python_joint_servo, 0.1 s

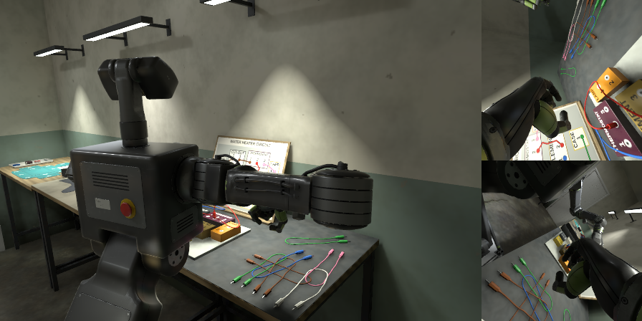R joints 74 114 -87 137 145 -55 -101, 230 -259 180, 25 33 -91, -9 94 32, 12, tips 17 28 107, 17 66 108, 6 43 74, -10 40 66, -21 39 60. L joints 58 40 -54 121 67 -61 -45, 465 40 190, 63 -13 -77, 19 98 -1, 12, tips 18 -28 107, 17 -66 107, 7 -44 74, -10 -40 66, -21 -39 60. Torso joints 405. Base. Camera -566 -607 564, 87 46 -21, 46 -89 -4
right.servo_j([1.291, 1.982, -1.517, 2.387, 2.528, -0.957, -1.759])
right.gripper.move(0.012)
right.move_thumb(0.017, 0.028, 0.107)
right.move_index(0.017, 0.066, 0.108)
right.move_middle(0.006, 0.043, 0.074)
right.move_ring(-0.010, 0.040, 0.066)
right.move_little(-0.021, 0.039, 0.060)
left.servo_j([1.006, 0.706, -0.940, 2.103, 1.174, -1.066, -0.784])
left.gripper.move(0.012)
left.move_thumb(0.018, -0.028, 0.107)
left.move_index(0.017, -0.066, 0.107)
left.move_middle(0.007, -0.044, 0.074)
left.move_ring(-0.010, -0.040, 0.066)
left.move_little(-0.021, -0.039, 0.060)
torso.move(0.405)
base.move(0.000, 0.000, 0.000)

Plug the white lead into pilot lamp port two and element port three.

right.servo_j([1.255, 2.104, -1.489, 2.361, 2.473, -1.027, -1.727])
right.gripper.move(0.013)
right.move_thumb(0.018, 0.028, 0.107)
right.move_index(0.017, 0.067, 0.107)
right.move_middle(0.006, 0.043, 0.075)
left.servo_j([1.007, 0.706, -0.940, 2.103, 1.173, -1.067, -0.783])
left.move_index(0.017, -0.067, 0.107)
